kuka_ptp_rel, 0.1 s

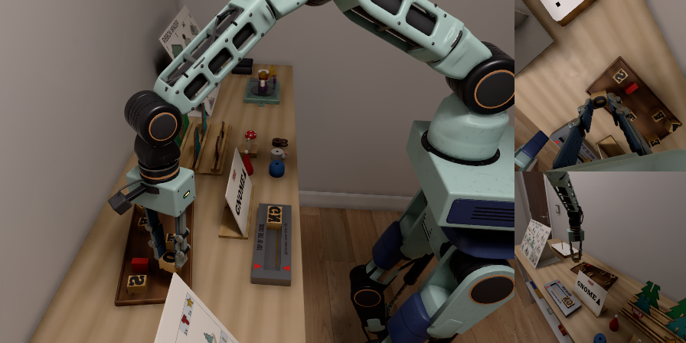R joints -3 57 31 77 -32 55 -29, 587 212 907, 0 0 -100, 94 -35 0, 33. Torso joints 419. Base. Camera 406 771 1489, 4 -82 -57, -100 -6 3

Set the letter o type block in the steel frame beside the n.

PTP_REL {A1 0.36, A2 -1.54, A3 -0.69, A4 2.94, A5 0.63, A6 -1.67, A7 3.08}
GRIP(1.2)
